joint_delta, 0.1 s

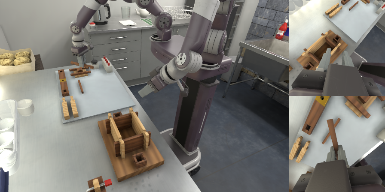R joints 20 45 21 73 0 41 29, 510 -354 166, 1 -1 -100, -75 -66 0, 11. L joints 29 4 43 106 62 49 -143, 396 206 273, 31 -59 -75, -89 -46 0, 36. Torso joints 800. Base. Camera 714 712 673, -43 -69 -58, -86 50 4

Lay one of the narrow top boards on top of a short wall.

R501484499508504507626489 L499499500501500500501500 B500500500
